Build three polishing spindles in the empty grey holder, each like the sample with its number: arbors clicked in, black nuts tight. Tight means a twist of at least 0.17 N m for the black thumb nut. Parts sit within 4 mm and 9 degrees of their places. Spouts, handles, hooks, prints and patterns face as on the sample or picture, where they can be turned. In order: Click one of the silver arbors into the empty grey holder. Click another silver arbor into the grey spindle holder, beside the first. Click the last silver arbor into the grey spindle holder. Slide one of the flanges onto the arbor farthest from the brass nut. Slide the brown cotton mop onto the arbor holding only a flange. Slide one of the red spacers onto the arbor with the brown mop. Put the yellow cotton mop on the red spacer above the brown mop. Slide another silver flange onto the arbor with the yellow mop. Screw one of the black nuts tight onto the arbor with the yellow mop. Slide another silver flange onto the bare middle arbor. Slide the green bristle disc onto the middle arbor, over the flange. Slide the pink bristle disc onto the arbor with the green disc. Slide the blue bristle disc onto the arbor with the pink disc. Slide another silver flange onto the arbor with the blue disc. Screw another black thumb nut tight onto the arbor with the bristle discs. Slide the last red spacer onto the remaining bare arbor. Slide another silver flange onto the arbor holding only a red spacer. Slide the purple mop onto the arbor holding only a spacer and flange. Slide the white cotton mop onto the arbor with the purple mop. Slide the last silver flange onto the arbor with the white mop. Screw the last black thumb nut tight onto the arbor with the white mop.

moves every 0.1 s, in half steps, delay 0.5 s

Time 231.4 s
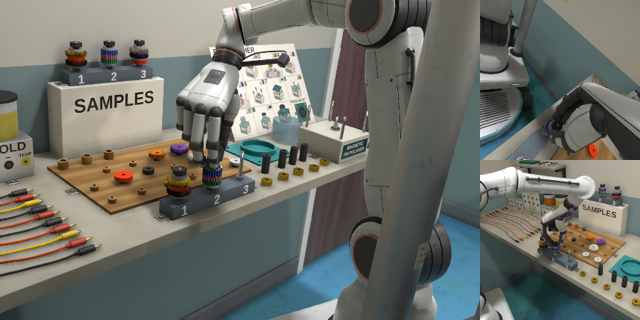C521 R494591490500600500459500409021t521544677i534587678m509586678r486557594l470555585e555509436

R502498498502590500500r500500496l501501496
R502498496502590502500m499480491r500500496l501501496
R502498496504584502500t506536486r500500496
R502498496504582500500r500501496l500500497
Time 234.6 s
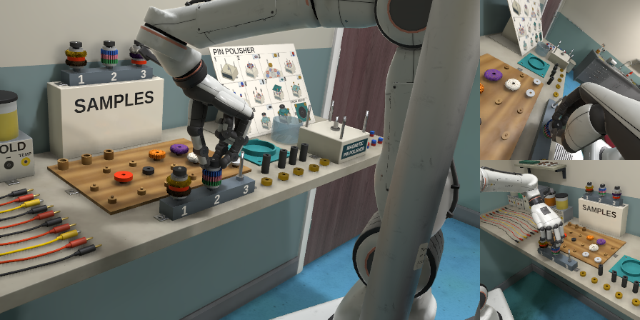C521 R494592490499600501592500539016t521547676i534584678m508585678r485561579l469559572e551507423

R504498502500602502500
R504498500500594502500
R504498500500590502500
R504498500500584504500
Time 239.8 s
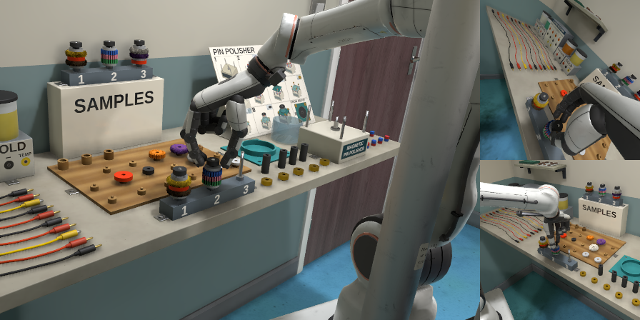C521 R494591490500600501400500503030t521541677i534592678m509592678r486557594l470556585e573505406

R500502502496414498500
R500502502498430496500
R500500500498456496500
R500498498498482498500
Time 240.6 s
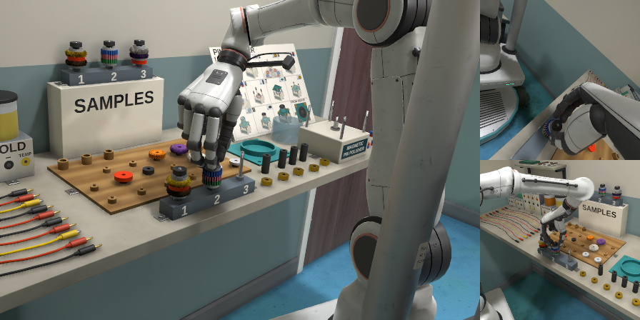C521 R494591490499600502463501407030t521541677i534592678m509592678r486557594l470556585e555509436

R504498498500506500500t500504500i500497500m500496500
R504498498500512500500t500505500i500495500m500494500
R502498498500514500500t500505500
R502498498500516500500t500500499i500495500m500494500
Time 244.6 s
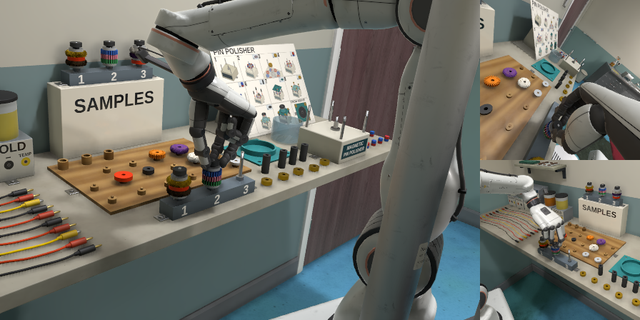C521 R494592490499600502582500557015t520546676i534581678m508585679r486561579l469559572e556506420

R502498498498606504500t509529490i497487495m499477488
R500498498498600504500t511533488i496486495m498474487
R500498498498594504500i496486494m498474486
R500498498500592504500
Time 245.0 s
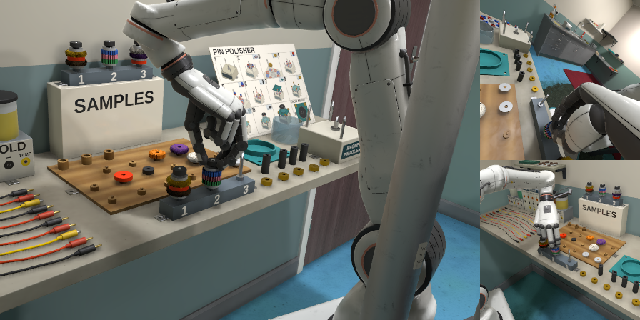C521 R494592491501600502597500477015t518547676i534580678m508585679r486561579l469559572e541512434

R498498498502582504500t514533487
R498498498502554504500m497473486
R496498498501530506500t518533488m496472485
R496498498502520504500
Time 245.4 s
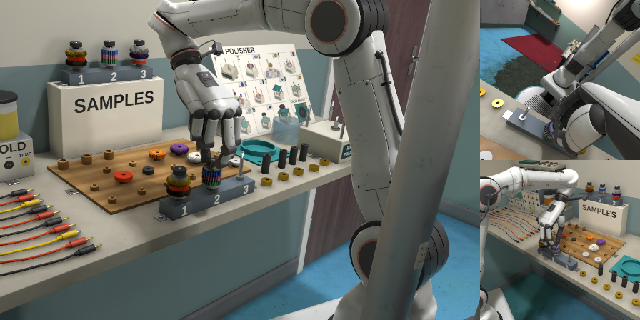C521 R495592491501600501553500415015t516547675i534580678m507586679r486561579l469559572e542514442

R500498498500492498500
Rm505478488
R500498498502494500500
Ri496484493
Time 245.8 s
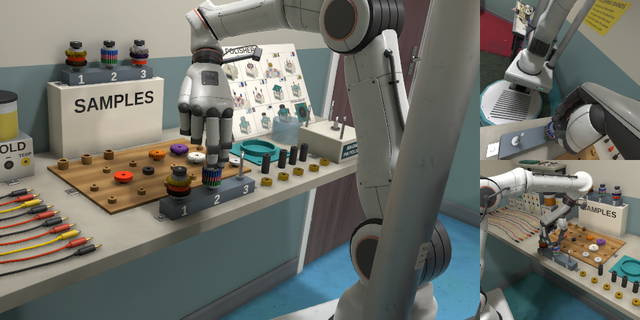C521 R495592490502600499506499400015t514547675i533579677m508586679r486561579l469559572e547512442

hold
R506500499502498500500t506519494i497491497m502487494
R506498499502492498500t500502500i500499500m500499500
R506498501502486498500t499499500i500501500m499501500
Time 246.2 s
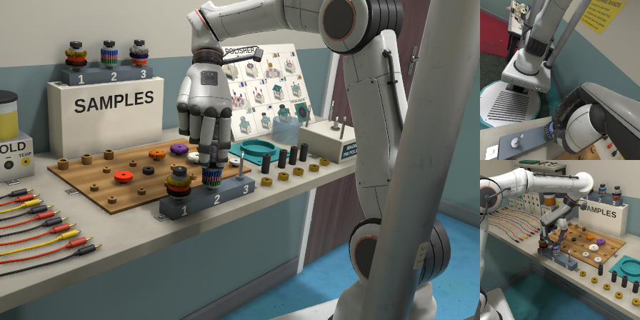C521 R494592490502600498508498400014t519547676i534581678m504582678r486561579l469559572e546513443

R504500500500478500500t500499500i500502500m499501500
R504500498500466500500t501499499i500502499m500502499
R502500498500450498500t501498500i500503500m500503500
R502500498500434500500t501495500i500508500m501508500r500499502l500499502
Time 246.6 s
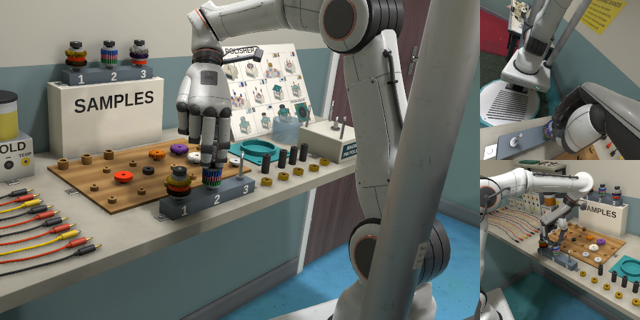C521 R494592490501600498509498400015t520546676i534582678m506583678r486561579l469559572e546513442

R500500500500420500500t501495501i499507501m502508500r500497509l501497508
R500498500498410500500t501497500m503505499r500498506l501498505
R500498498498398498500t501501500m503501500r501496506l502497505
R502500498500390498500r500497505l501498504
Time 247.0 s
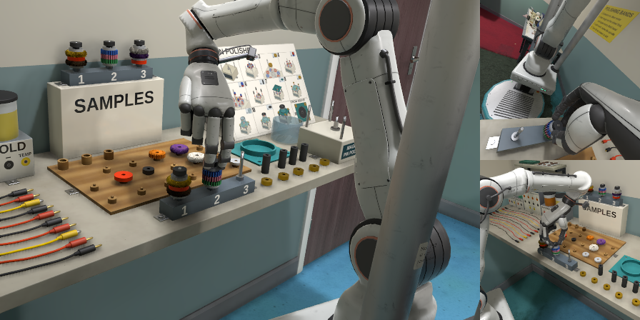C521 R495592490501600499529499404020t520543676i535584677m505585678r486561579l469559572e543514443

R502498498500390500500
R502496498498388500500r500500503
R502496498498388500500r500501502l501500502
R502498498500388502500r500501502l501501502
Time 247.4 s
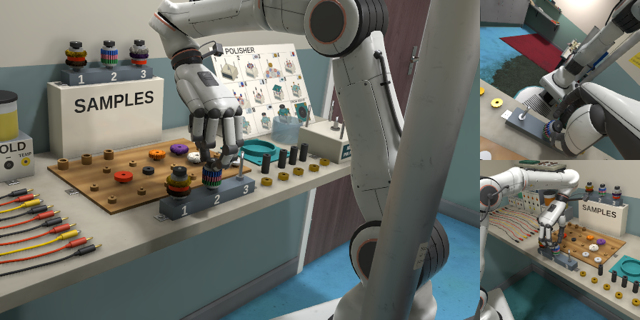C521 R494592491501600499580499439032t521539676i534592678m507593678r486559586l469557578e540513437

R502498498500390502500r500501502
R502496496500388502500l500501501
R502496496498390502500
R502498498498394504500
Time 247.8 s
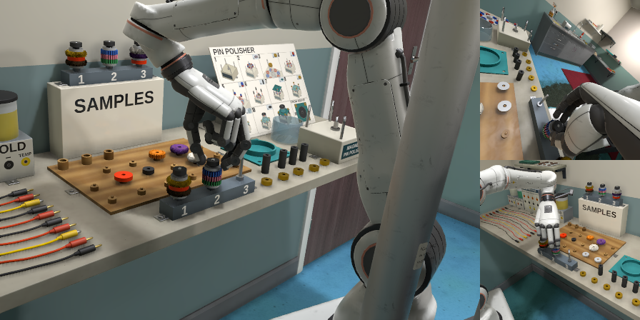C521 R494592490502600498598499519030t521541676i534592678m509592678r486556591l470554582e549507424

R502498498499404506500
R502498496499414506500
R502498498500424504500
R502498500500434504500
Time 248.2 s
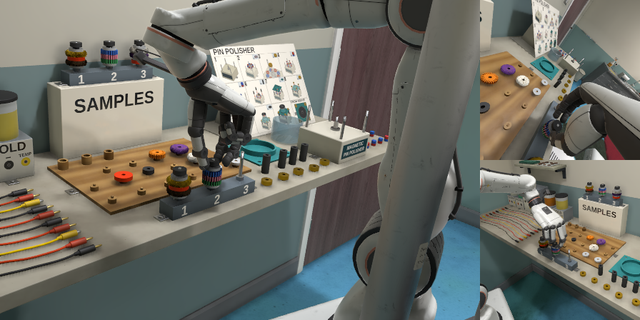C521 R494592490503600498552500585030t521541676i534592678m509592678r486557593l470555584e571504411

R502496500501452506500
R502496500501476506500
hold
hold
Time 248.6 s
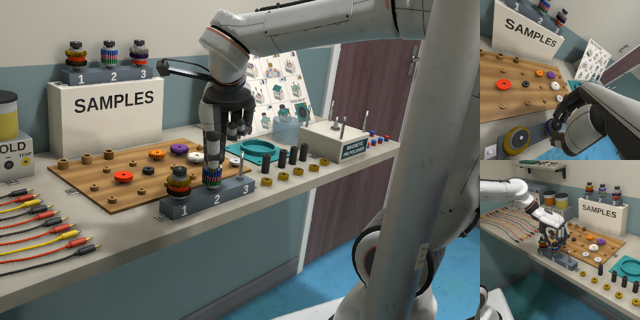C521 R494592490504600498485503599030t521541676i534592678m509592678r486557593l470556584e586507400

hold
hold
hold
R500500502
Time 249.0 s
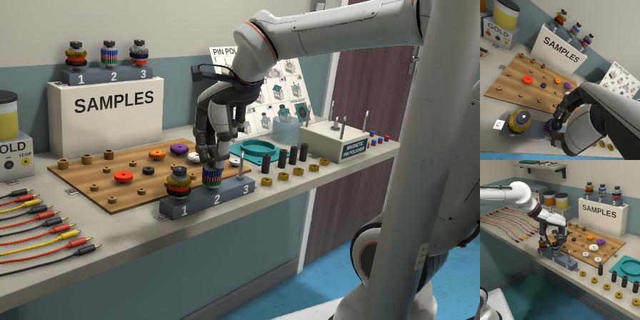C521 R495591490502600499457502590030t521541676i534592678m509592678r486557593l470556584e589508396

hold
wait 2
Rt500504501i500494500m500495500
hold
Rt500504500i500494500m500494500
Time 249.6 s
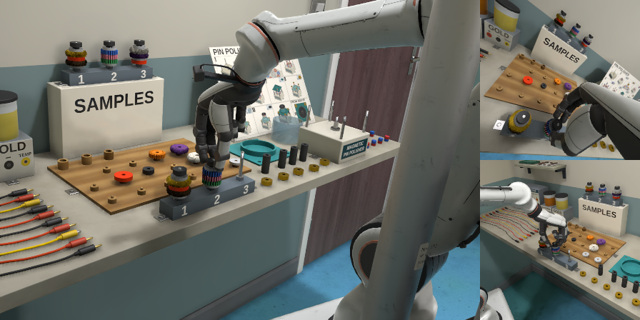C521 R494592490502600499457501590030t521541676i534592678m509592678r486557593l470556584e588508396

Rt500506500m500494500
Ri500499499m500499499
Rt501512497i499493498m500494497r500500499l500500499
Rt502525491i497486495m499487494r500500496l501500496
Rt503536485i496480493m499480491
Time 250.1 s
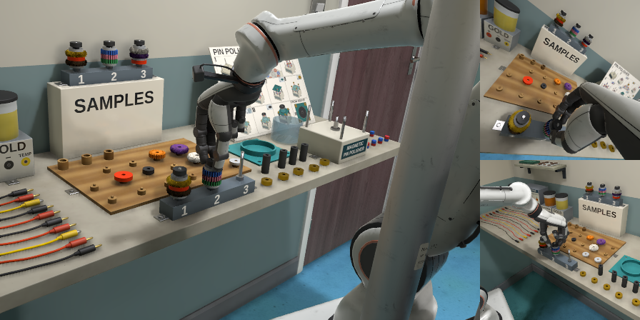C521 R494592490502600499457501590022t522544677i534587679m509588679r486557593l470556584e588508396

R500500500500506500500r500500496l501501496
R500500500500516500500t503535486i497480493m499479491r500500496l501501496
R502500500500530498500r500500496
R502500500500548498500m499479490r500501496l500501497
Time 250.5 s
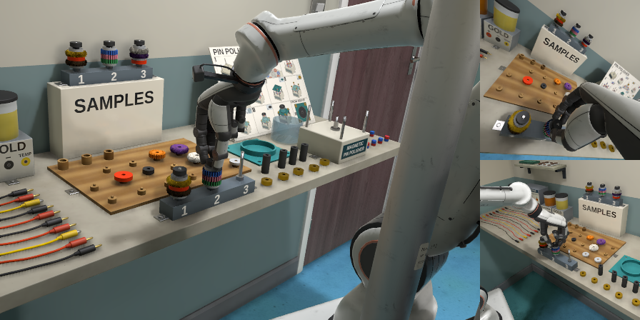C521 R494592490502600499457501590019t522547677i534585678m509588679r486557592l470556583e588508396

R502498502500560498500t506535486i496482493r499501496l500501497
R502498502500564498500
R502498502498564498500t511535486m500478490r499501496l500501497
R504498502498566498500
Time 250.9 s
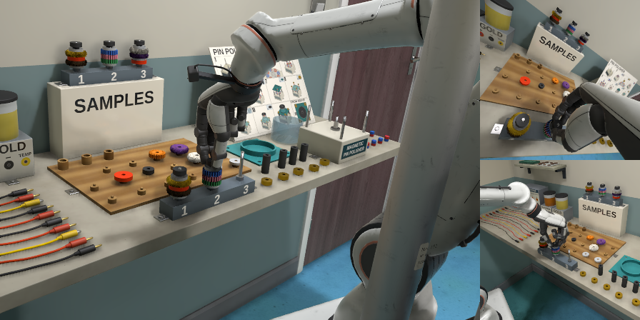C521 R494592490501600500469501595016t520548676i535584678m508587679r486557586l470557578e588508398

R506498501498566498500
R506498501498566498500t516535486i496486495m498477489r500502499l500501499
R506498501498558498500
R506498501496540498500t518535486i495485494r500502499
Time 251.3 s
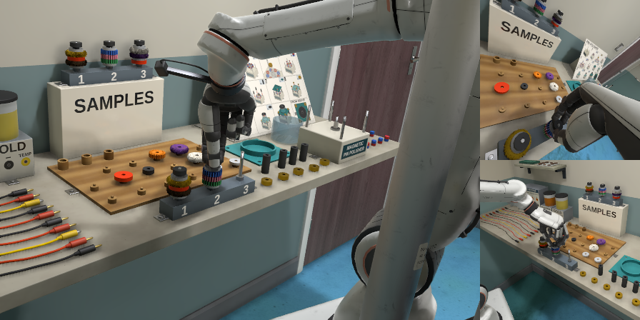C521 R494592490501600500515500599015t514549676i535581677m509588679r486558582l469558574e581505406

R506498501496526498500
R506498501496524498500
R506498499498524500500t519536485m497477488r499501499
R506498499498524500500
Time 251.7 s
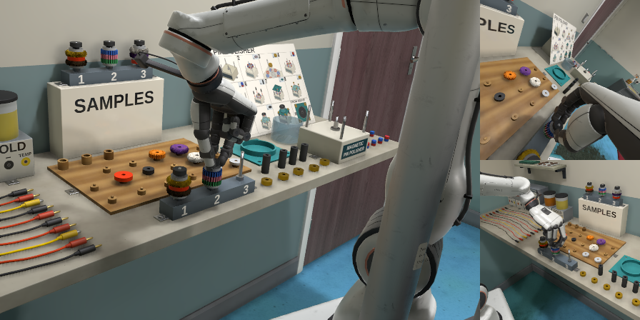C521 R493592490501600501558499581014t513549676i535581678m510588679r486560580l469559573e567504413

R506496499498524500500t521536485
R502498500500496500500
hold
Rt523536485
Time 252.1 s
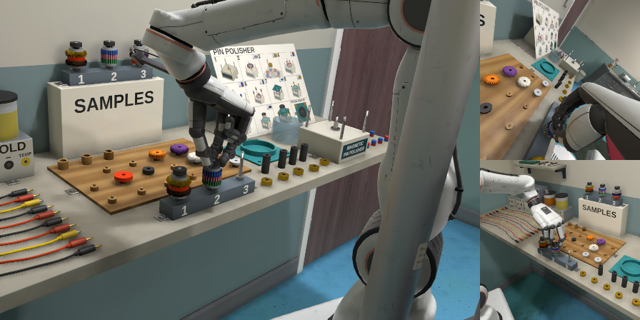C521 R493592490502600501572498570015t514549676i534581678m510588679r486560580l469559572e561505416

R504498500
hold
R504498500498506502500t523536485i496483493
R504498500500520502500
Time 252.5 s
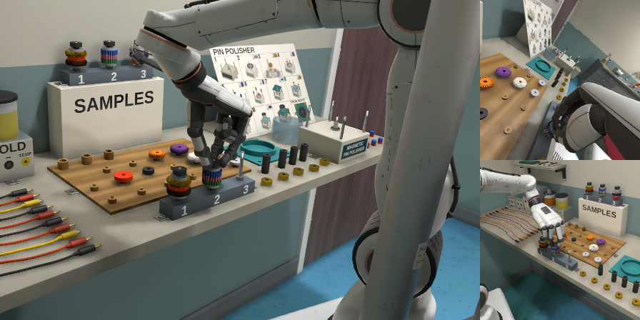C521 R493592490502600502573497569014t514549676i534581678m507587678r485561579l469560572e561505417

R504498500500534502500
R504498502500542502500
R504498502498544502500t525536485i494483493
R504498500498534500500
R504498498500484500500
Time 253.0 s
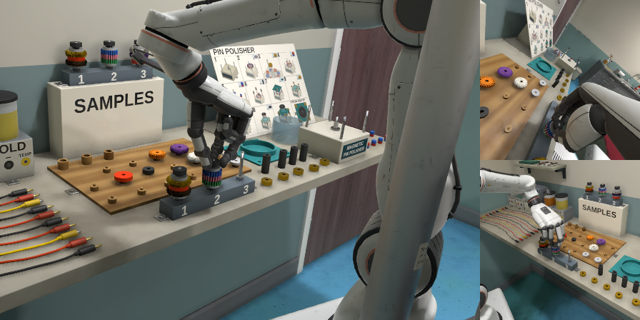C521 R493592490502600502576497565014t515549676i535581678m507587678r485561579l469560572e559505417

hold
hold
hold
hold
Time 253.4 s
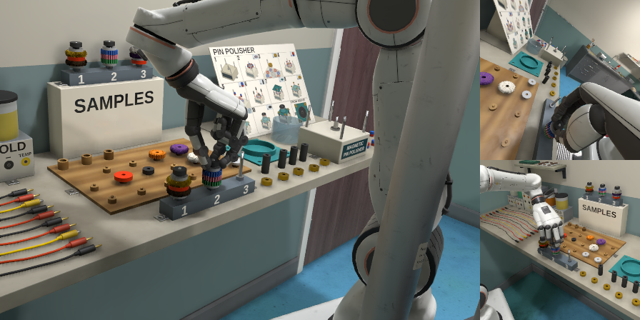C521 R493592491502600502590497543013t510550675i534580677m507588679r485561579l469560572e552506422

Rt515519495i497491497m501488495
R504496498t501500500i500499500m500499500
Rt500499500i500501500m500501500
R504492498t501498500i500502500m499502500
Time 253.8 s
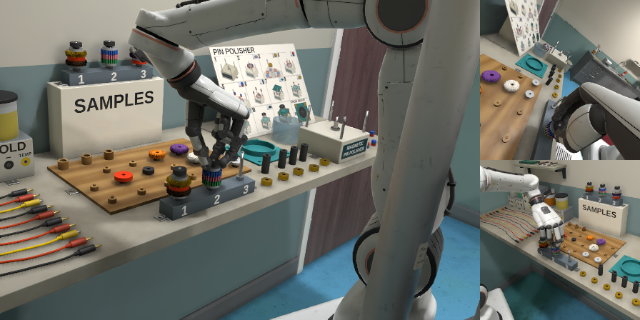C521 R493592491502600503584497554013t512549675i534580677m507587679r485561579l469560572e556506419

R504484498t502498500i499503500m500502500
R502474498t502498500i499503500m500502500
R488462503500490502500t505492500i500510499m501507499r500498505l501497503
R471458508500480500500t507488501i500515500m501511499l500498504
R459476508498472500500t507490501i500512500m502508499r501496506l501497508
R449502512498466502500t505495501m501502500r500499507l501500505
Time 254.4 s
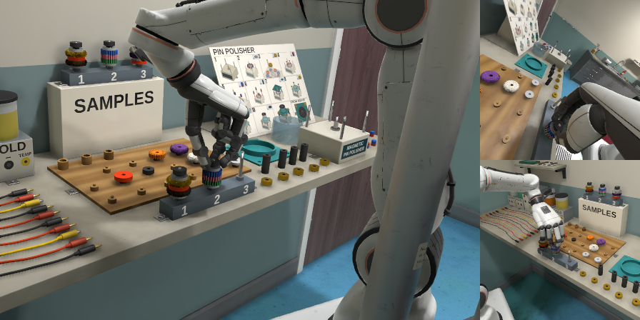C521 R493591491502600502585497553019t510547675i535583678m507590679r485561579l469560572e556506420

R445516511500462502500m501499500l501500503
R445520511500462502500r500500506l501500502
R447522511500462502500t501500500r500500503l500500502
R447522511500464504500r500500503l500500502
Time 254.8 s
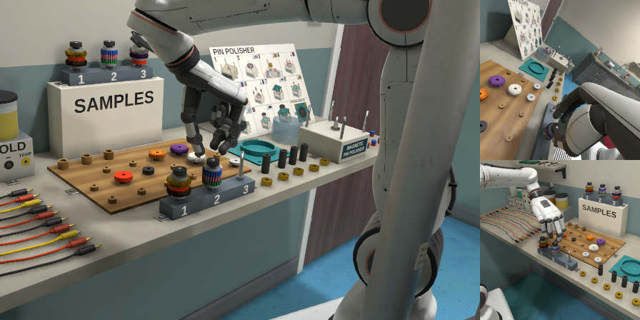C521 R489583492501600502579497561039t517537676i534596678m508599678r485559584l469557576e555506419

R445522511500462504500r500500502l500500502
R445522511498462504500
R447520511498464502500l501499501
R445520513500462502500l501499501
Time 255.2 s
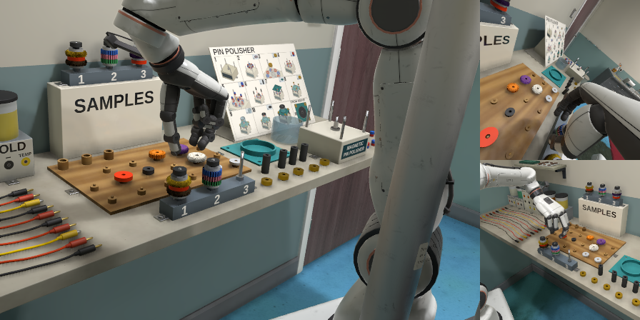C521 R477587494501600501560498580043t520534677i534598678m509599678r486557591l469556581e552506420

R445522511500462504500
R445520511500462504500
R447520511500464504500
R449520512500464504500
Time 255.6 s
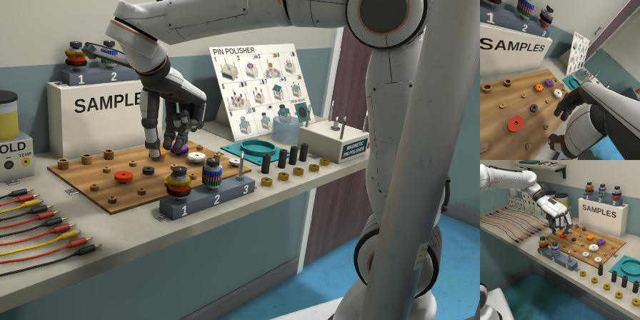C521 R464591497501600500535500594043t521534677i534598678m509599678r486557594l469556583e548507422

R465524507500474504500
R484524503500488504500
hold
R502504500
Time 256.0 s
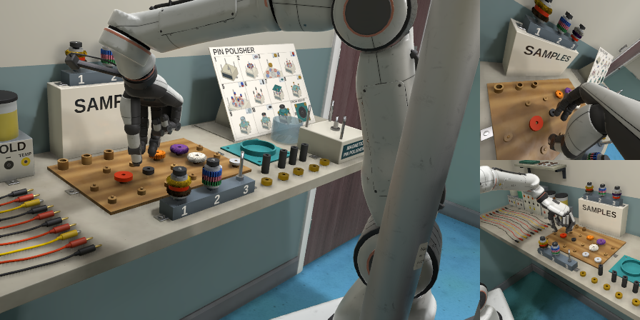C521 R452596500501600500508500600043t521534677i534598678m509599678r486557594l470555584e544509424

hold
hold
R502508498500498500500
R502516496502496500500
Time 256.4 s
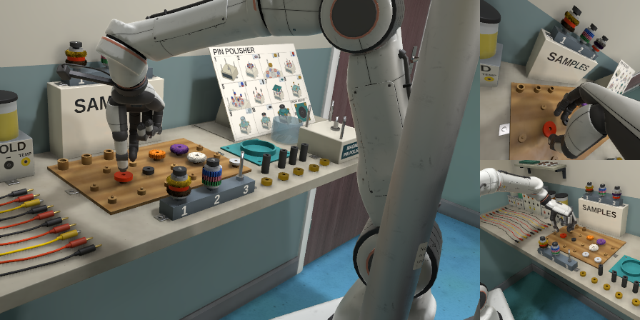C521 R445601501500600499493501600043t521534677i534598678m509599678r486557594l470555584e542510425

R500526496
R500530496502498500500
R502530498500498500500
R502520498
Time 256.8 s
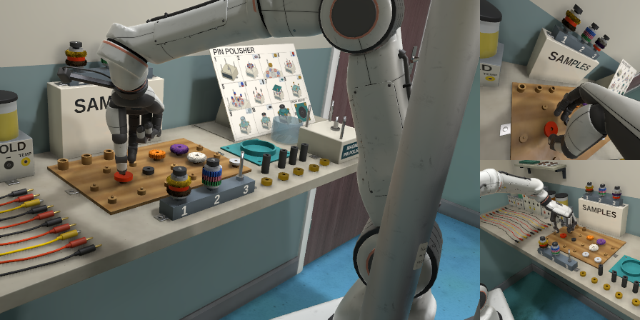C521 R445601501499600499493501600043t521534677i534598678m509599678r486557594l470555584e542510425

R504508498
hold
hold
R502498500
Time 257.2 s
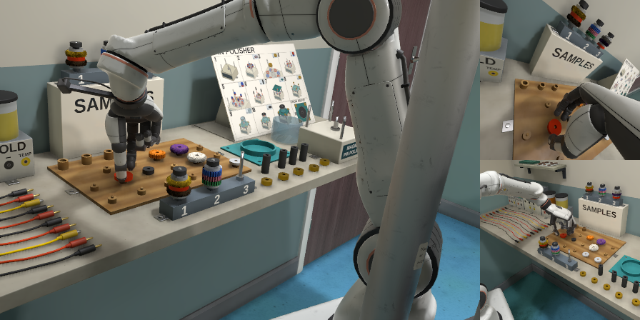C521 R445608501500600500490500600043t521534677i534598678m509599678r486557594l470555584e541510426

Rt500503500i500498500m500497500
Rt500505500i500496500m500495500
Rt500505500m500495500
Rt500504500i500496500m500495500
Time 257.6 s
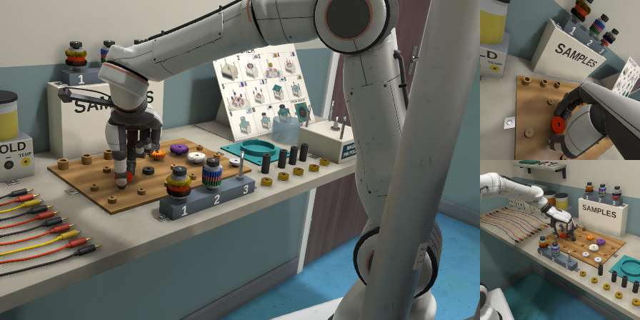C521 R445610501500600500490500600043t521534677i534598678m509599678r486557594l470555584e541510426

Rt500499500i500496501m500499500
hold
Rt500502499i499500500m500498499
Rt501509499i499499499m500496499r500500498l500500499
Rt501514497i499496498m500493498r500500496l501501496
Rt501515497i499494499m500493498r500500496
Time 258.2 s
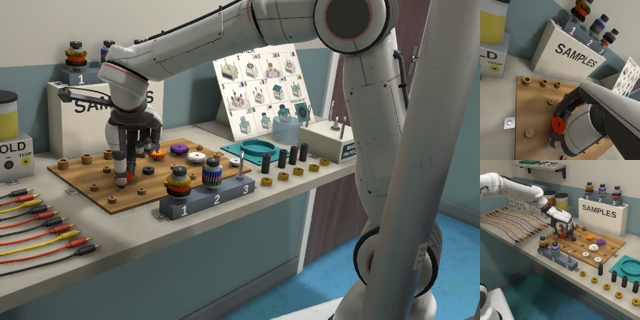C521 R445610501500600500490500600035t521538677i534594678m509594679r486557594l470555584e541510426

R502496500i499493498m500492497r500500496l501501496
R502486500r500500496l501501497
R508474501t501514497r500500496l501501497
R532462503r500501496l500501497
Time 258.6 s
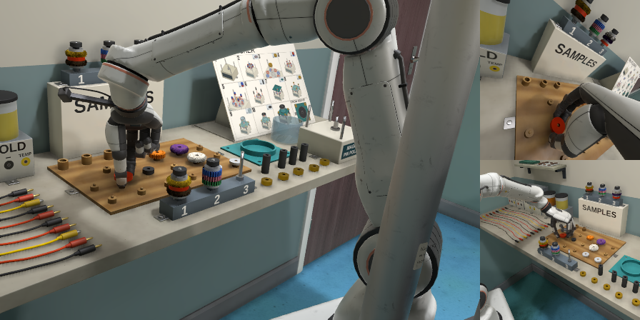C521 R445610501500600500490500600034t521539677i533593678m509594678r486557593l469555583e541510426

R558456505t501515496r500501496l500501497
R580454507m499492497r500501496l500501497
R592456506r500501496l500501497
R596458508
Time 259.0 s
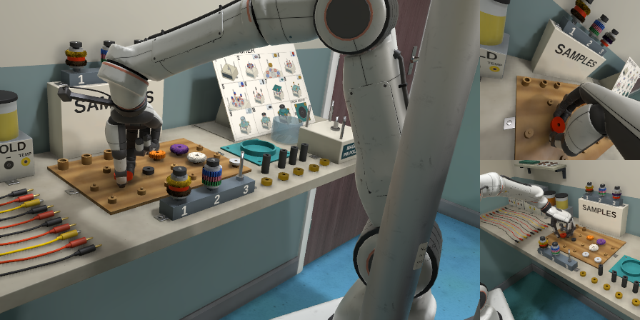C521 R445608501500600500490500600032t521539677i533592678m509593678r486557588l470557578e542510426

R596460508r499502498l500501498
R598460509
R598458509
R596458508r500502499
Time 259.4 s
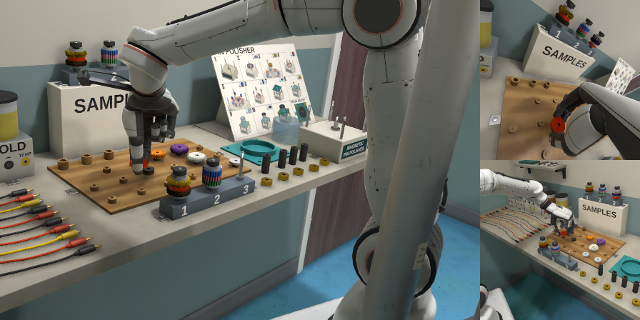C521 R458599502499600500490499600032t521540676i534592678m509593678r486558583l470558574e556506420

R598458509
R600460509
R593466510
R578496509
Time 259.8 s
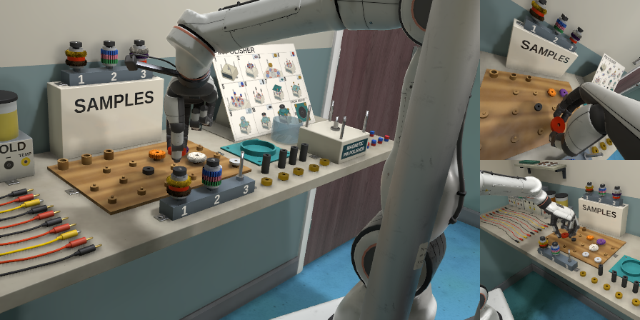C521 R479591503499600500490499599032t521540676i534592678m508593678r486560580l469560572e572504411

R560524505
R532536503
R512530501
R502516500
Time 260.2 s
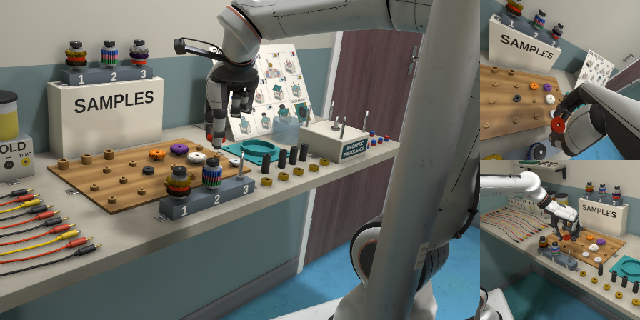C521 R500582505499600501490499599032t521540676i533592678m508593678r486561579l469560572e583506399

hold
hold
R500500500t501518496i499492498m500491497
R498502500t501522494i499490497m500489496
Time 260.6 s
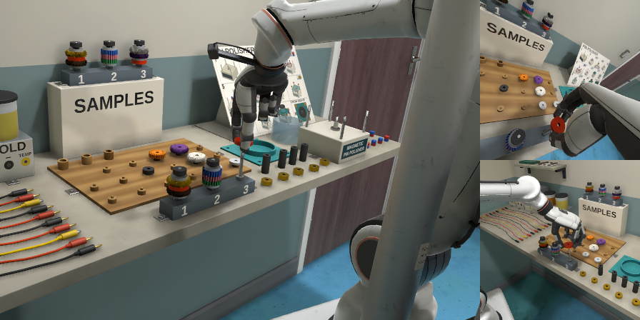C521 R510587506499600500490500600032t521540676i533592678m508593678r486561579l469560572e584507395

R498506500m500488496
R498508500t502522494
R500508500
R500506500
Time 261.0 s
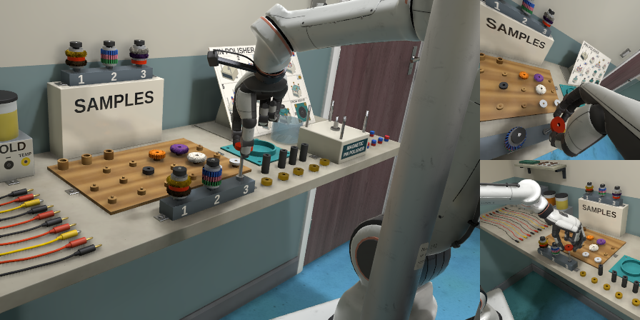C521 R510588506500600500490500600032t521540676i533592678m508593678r486561579l469560572e584507395

R502506500
R502508500
R500508500
R500508500
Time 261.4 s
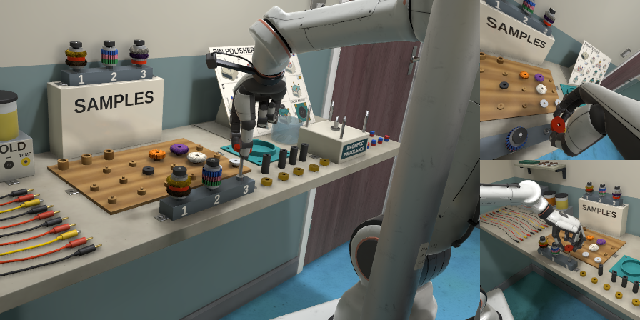C521 R510589506500600500490500600031t520540676i534592677m509593678r486561579l469560572e584507396

R502510500
R502512500
R500510500
R500508500
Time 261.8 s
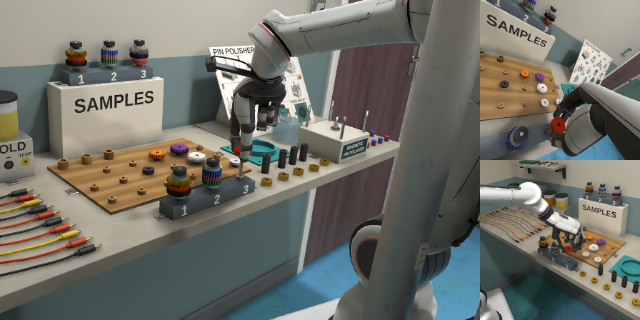C521 R510591506500600500490500600031t520540676i534592677m509593678r486561579l469560572e584507396

R502508500
R502512500
R500498500
hold
